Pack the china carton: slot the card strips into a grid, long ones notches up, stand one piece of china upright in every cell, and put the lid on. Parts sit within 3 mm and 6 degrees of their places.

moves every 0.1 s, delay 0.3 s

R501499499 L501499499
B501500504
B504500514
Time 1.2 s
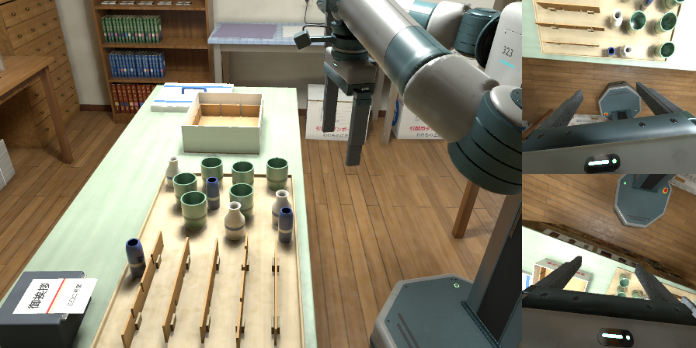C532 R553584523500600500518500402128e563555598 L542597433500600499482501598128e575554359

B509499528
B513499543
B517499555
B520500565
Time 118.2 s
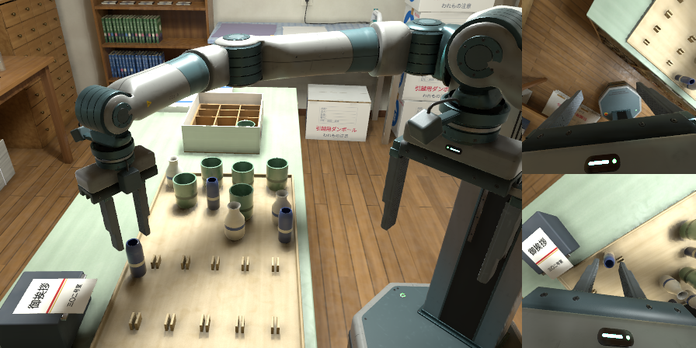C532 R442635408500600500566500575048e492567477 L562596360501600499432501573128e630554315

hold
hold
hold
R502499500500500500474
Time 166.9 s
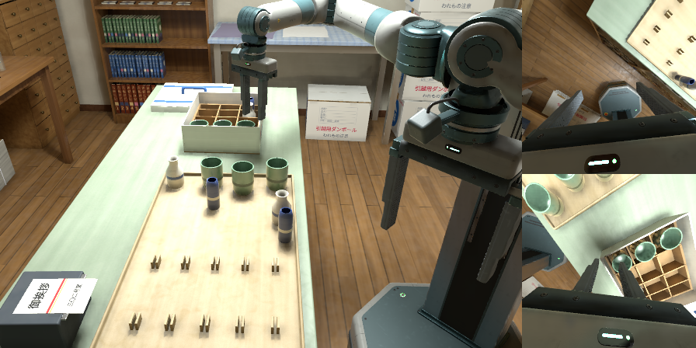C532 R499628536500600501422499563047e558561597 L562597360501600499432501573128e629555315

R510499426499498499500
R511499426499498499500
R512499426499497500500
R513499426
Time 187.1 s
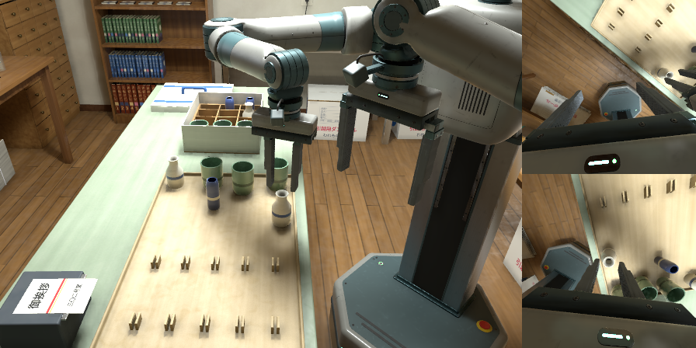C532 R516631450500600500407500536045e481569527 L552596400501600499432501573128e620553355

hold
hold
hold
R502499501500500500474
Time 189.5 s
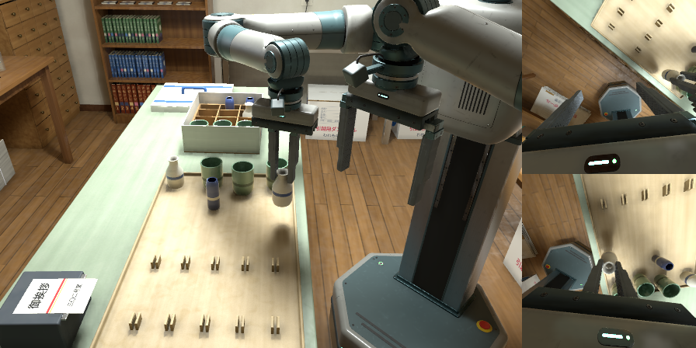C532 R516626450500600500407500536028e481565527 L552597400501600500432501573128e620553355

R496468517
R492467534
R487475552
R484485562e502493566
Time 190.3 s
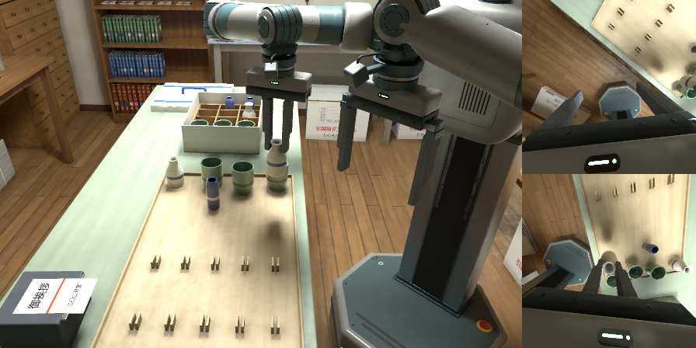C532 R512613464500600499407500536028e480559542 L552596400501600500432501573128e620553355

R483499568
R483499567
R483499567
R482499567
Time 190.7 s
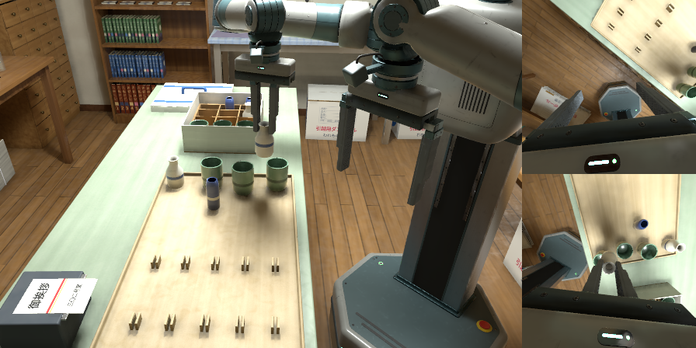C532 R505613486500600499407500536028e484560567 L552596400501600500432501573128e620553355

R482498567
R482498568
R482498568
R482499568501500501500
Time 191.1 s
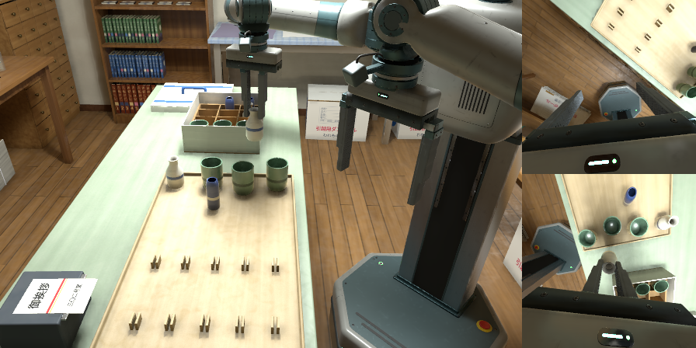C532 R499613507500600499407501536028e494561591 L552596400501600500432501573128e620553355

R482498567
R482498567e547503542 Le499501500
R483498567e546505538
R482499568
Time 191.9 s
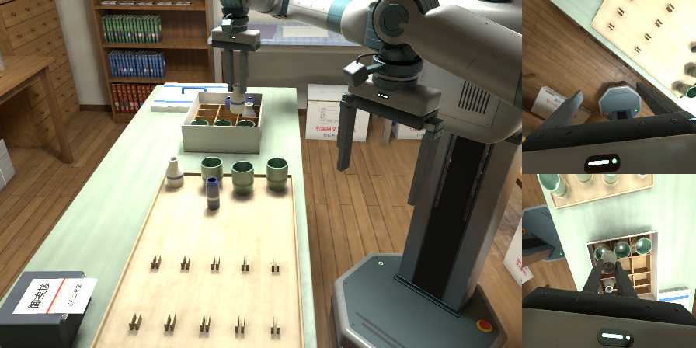C532 R485613551500600499407500536028e525563625 L552597400501600500432501573128e620553355

R486505556e525504514
R489509543
R494509526
hold
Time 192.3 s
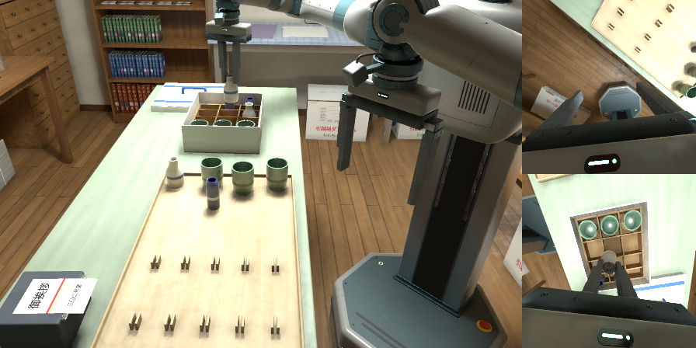C532 R479613573500600499407500536028e537563633 L552596400501600499432501573128e620553355

hold
hold
hold
hold
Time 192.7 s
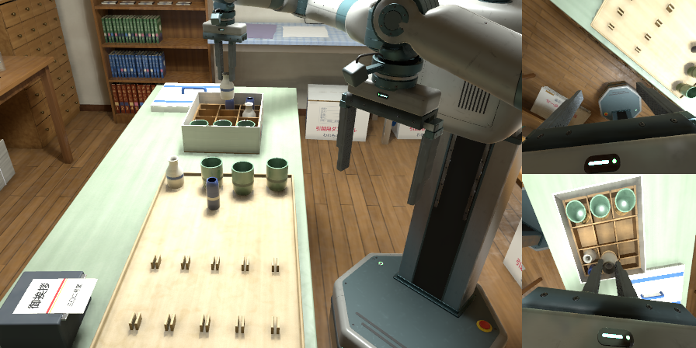C532 R476616584500600500407500536028e542564635 L552596400501600499432501573128e620553355

hold
hold
R502498499
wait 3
R501498500
hold
hold
R502507499
R502516499
R502529499
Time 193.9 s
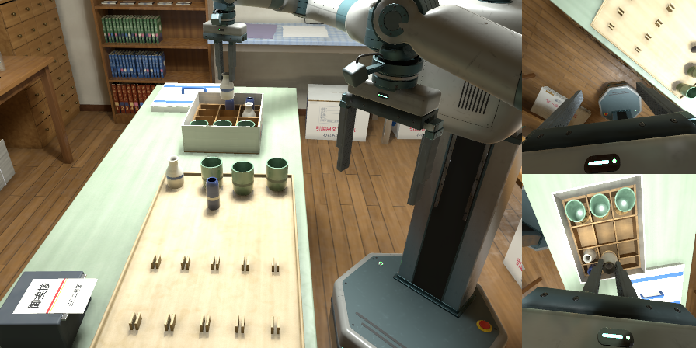C532 R476616584500600500407500536028e542564635 L552596400501600499432501573128e620553355

R502536500e503502502
R502537500e502503502
R502533500e501504501
R501525500
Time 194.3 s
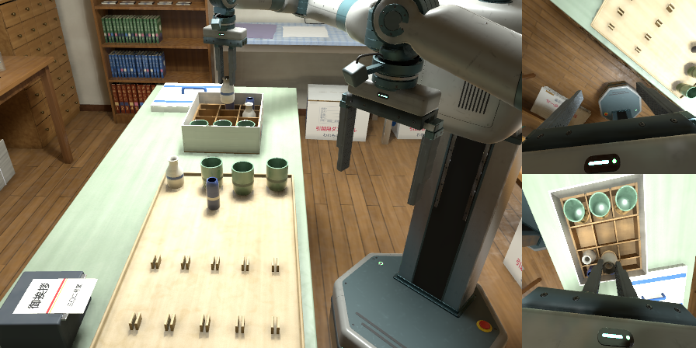C532 R476620584500600500407500536028e543564635 L552596400501600499432501573128e620553355

R501518499
hold
hold
R501500500
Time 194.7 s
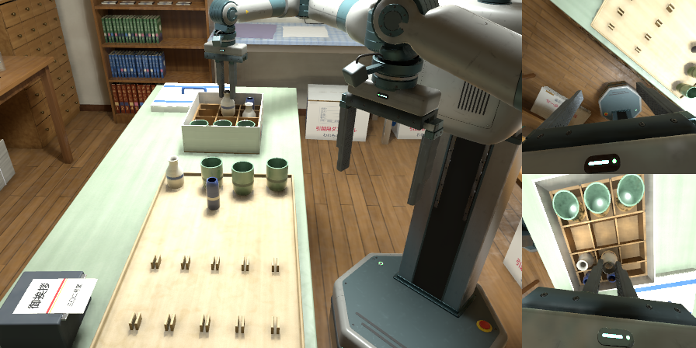C532 R476632584500600500407500536028e544564636 L552597400501600499432501573128e620554355

hold
hold
hold
R502498500500500500514
R502498500500500500505
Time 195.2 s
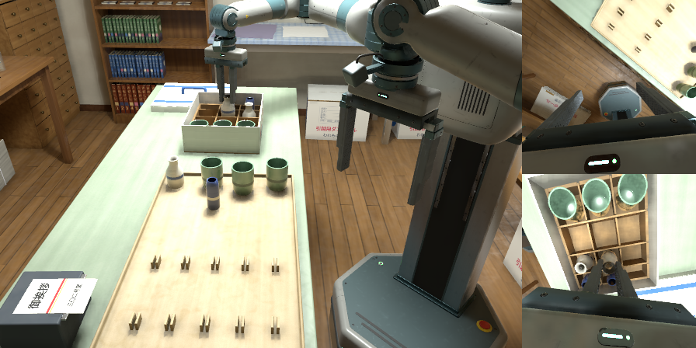C532 R476635584500600500407500536028e544564636 L552596400501600499432501573128e620554355

hold
hold
R501499500
hold
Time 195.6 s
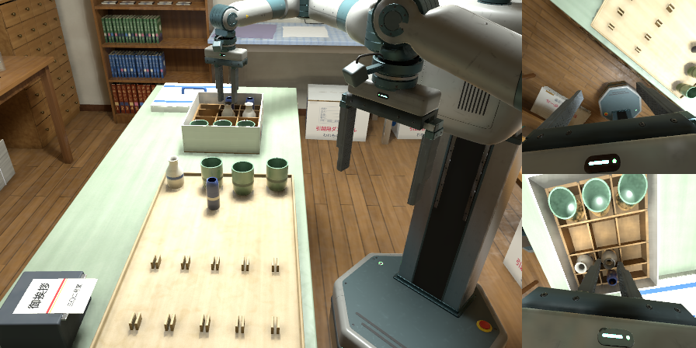C532 R476635584500600500407500536033e544564636 L552596400501600499432501573128e620554355

hold
R501492500
R502486496
R504480479
R507480459
R510484441
R511491431
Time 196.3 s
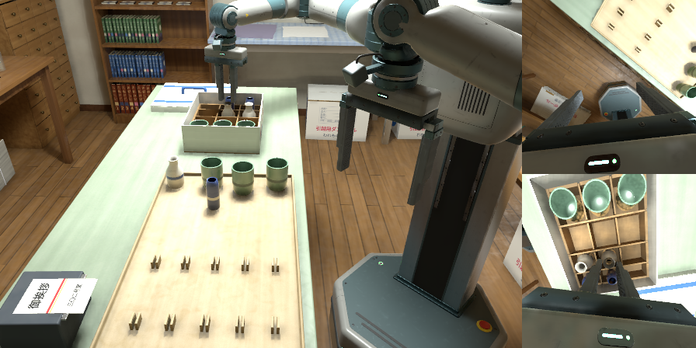C532 R476633584500600500407500536033e544564636 L552596400501600499432501573128e620554355

R513496427
R513498426499500500500
R513499426
R513499426
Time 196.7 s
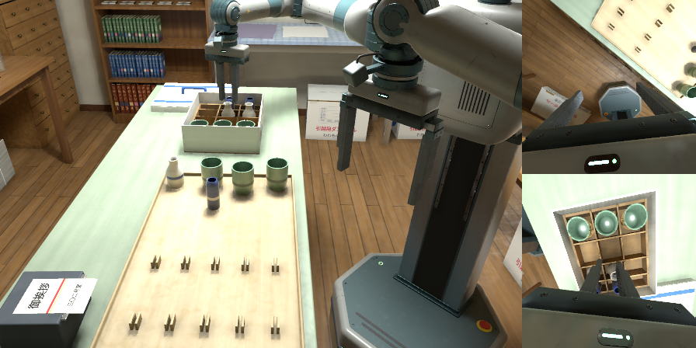C532 R478628568500600500407500536033e535563631 L552596400501600499432501573128e620554355

R513499426
R513499426499499500540e447501449
R513499426499499500540e448498445 Le499499501
R513498426499499500530
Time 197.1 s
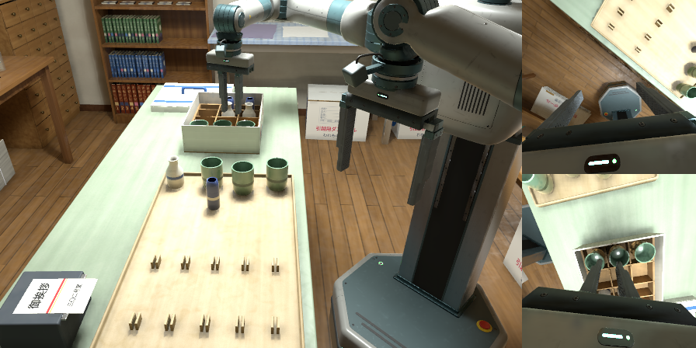C532 R482628544499600500407499536033e519563621 L552596400501600499432501573128e620554355

R512498426
R512498426
R512499426
R513501428e465499428 Le500501500
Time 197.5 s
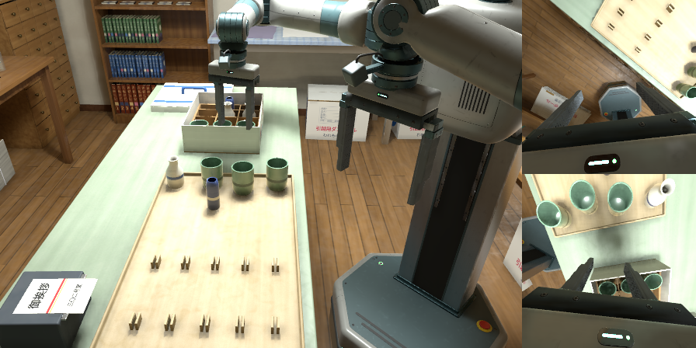C532 R486628520500600500406500535073e503563604 L552596400501600499432501573128e620553355

R511506438
R509510451
R506509470
hold
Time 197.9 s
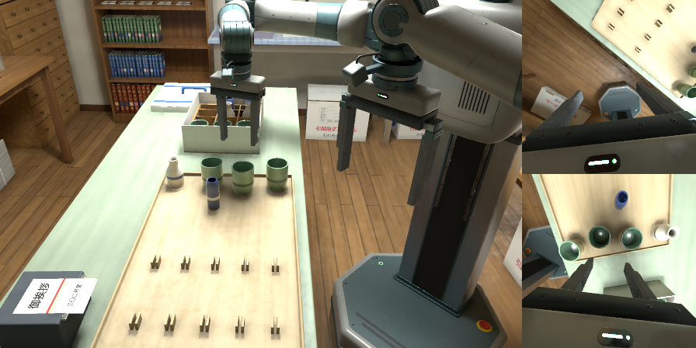C532 R490628496500600500406500535074e489563581 L552597400501600499432501573128e620553355

hold
hold
hold
hold
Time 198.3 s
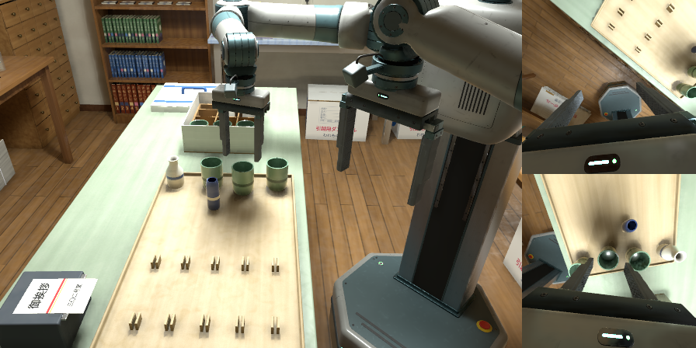C532 R492631483500600500406500535074e485564568 L552597400501600499432501573128e620553355

hold
hold
hold
R502505500
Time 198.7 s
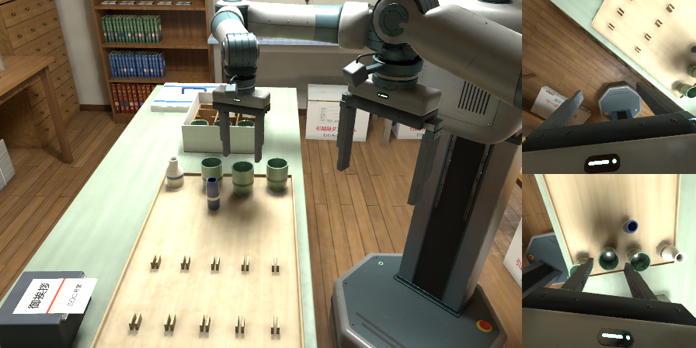C532 R492631483500600499406500535074e485564568 L552596400501600499432501573128e620553355

R502512499
R502521499
R501526499
R501526500
R501522501
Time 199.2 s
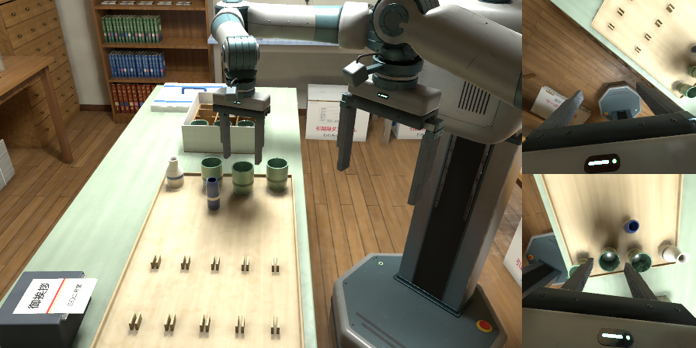C532 R492634483500600499406500535074e485565568 L552596400501600499432501573128e620553355

R501514501
R501506500
hold
hold
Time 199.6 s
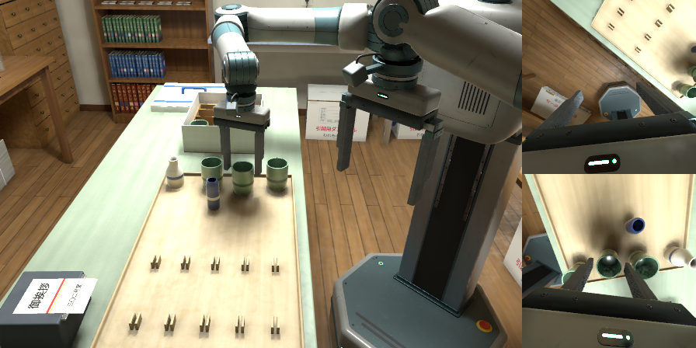C532 R492642483500600500406500535074e485568568 L552597400501600499432501573128e620553355

R502499500500500500474
hold
hold
R501499500
hold
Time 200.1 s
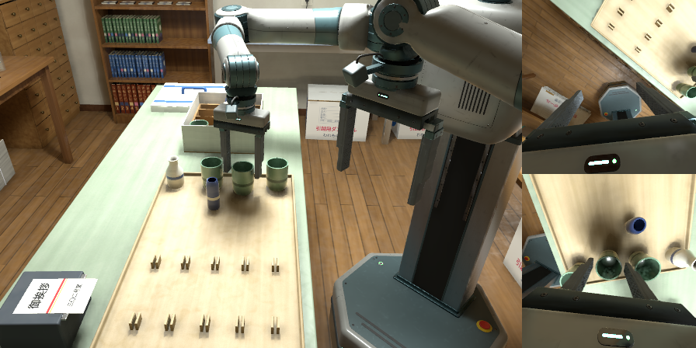C532 R492643483500600499406500535063e485569568 L552596400501600499432501573128e620553355

R501499500500500500494
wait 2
R501491500
R501482500
R501469500
R501462500e499484498
R502464500e498485497
R502471500e499488496
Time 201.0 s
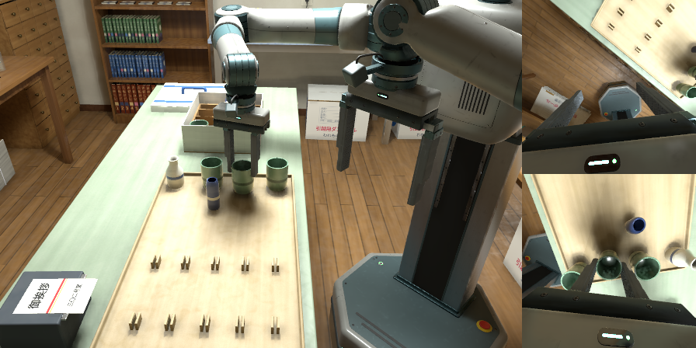C532 R492641483500600499406500535053e485568568 L552597400501600499432501573128e620553355

R502482500e499494496
Re500495496
hold
hold
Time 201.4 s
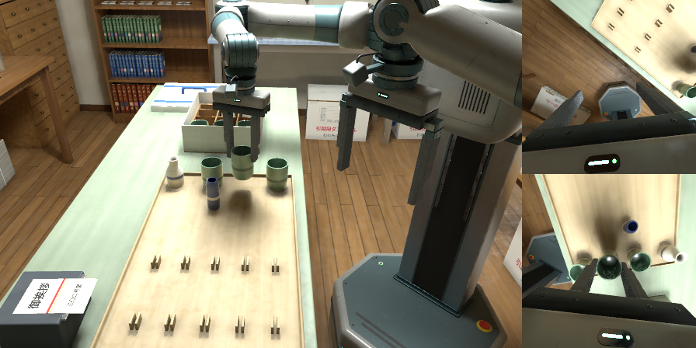C532 R492631483500600499406500535053e485564568 L552596400501600499432501573128e620553355

hold
hold
R501494500
R501488500
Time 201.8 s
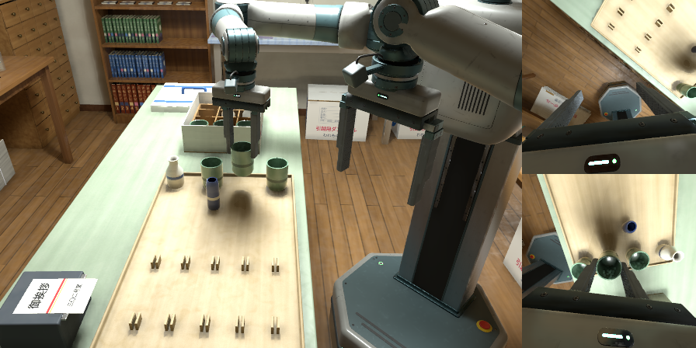C532 R492629483500600499406500535053e485562568 L552597400501600499432501573128e620553355

R501479500
R501472503
R498467518
R495466536
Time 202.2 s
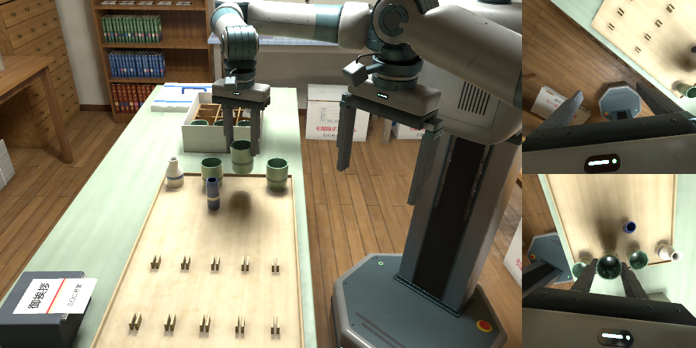C532 R492627483500600499406500535053e485562568 L552596400501600499432501573128e620553355

R491475554
R489485565501500500500
R488494569
R488497571
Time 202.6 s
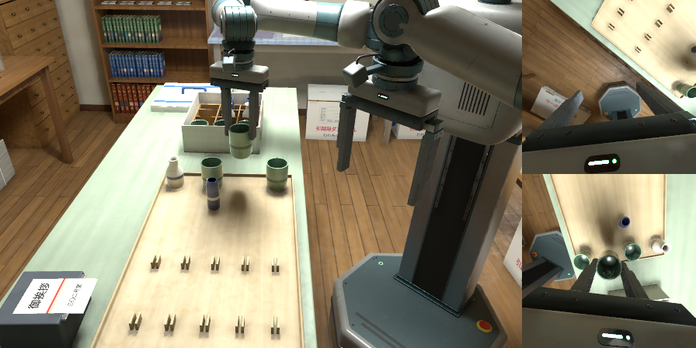C532 R491617489500600499406500535053e486559573 L552597400501600500432501573128e620553355

R489499570
R489499571
R488499571
R488498571
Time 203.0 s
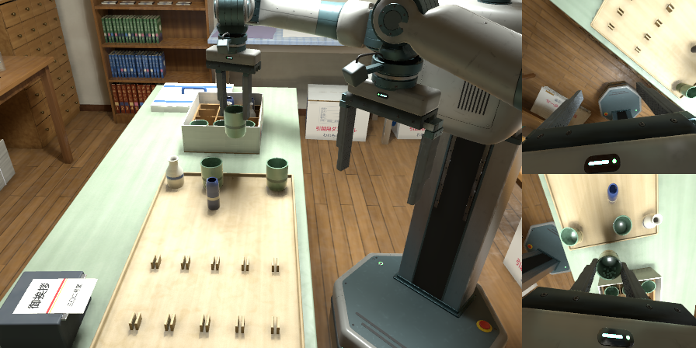C532 R486615512500600499406500535053e495560593 L552596400501600499432501573128e620553355

R488498571
R488498571
R488499571
R488501569501501501500e541507531 Le499501500
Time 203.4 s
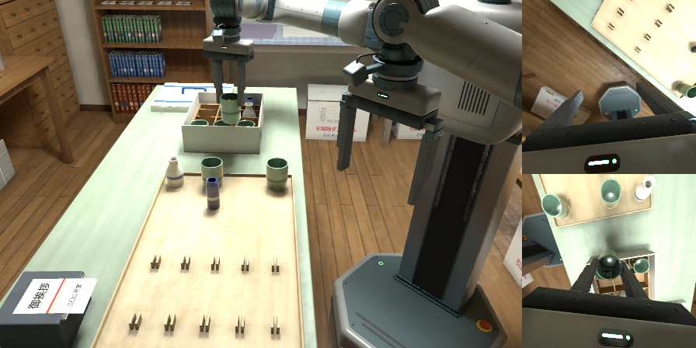C532 R481615535500600499406500535053e509563611 L552596400501600500432501573128e620553355

R490505559
R493509546
R496509528
hold
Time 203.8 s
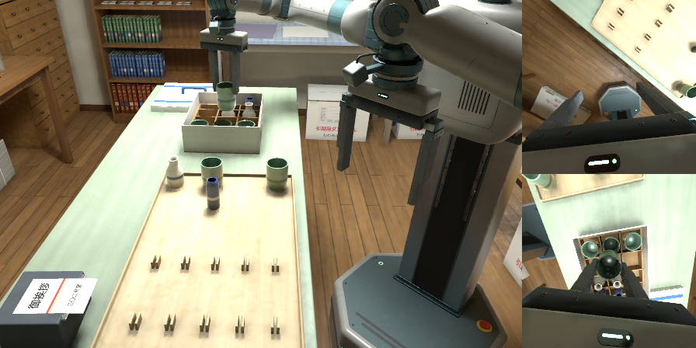C532 R477615558500600500406500535053e524564624 L552596400501600500432501573128e620553355

hold
R501498500500500500500
hold
hold
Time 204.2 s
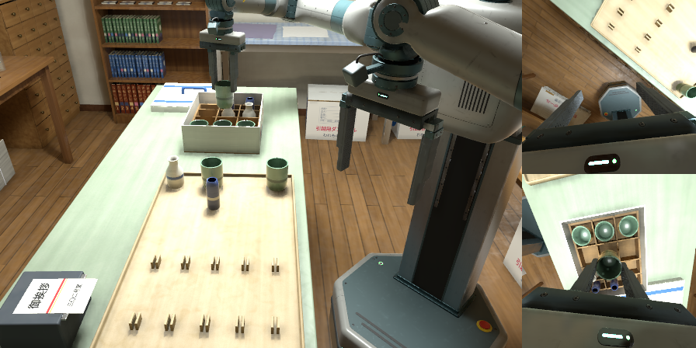C532 R475618567500600500407500536053e531566629 L552596400501600499432501573128e620553355

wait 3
R502508500
R502518500
R502530500
R502536500
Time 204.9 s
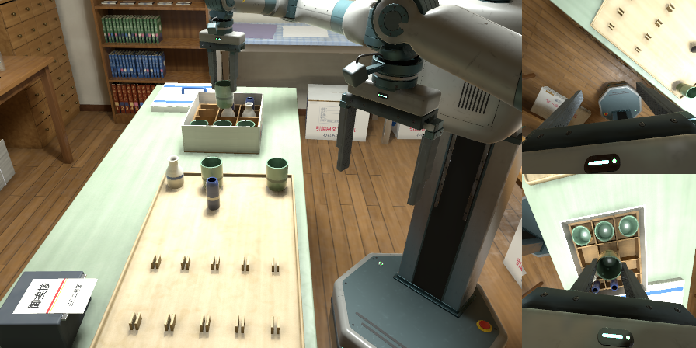C532 R475618567500600500407500536053e531566629 L552596400501600499432501573128e620553355

R502540500e501502500
R502540500e501504500
R502536500
R501529500
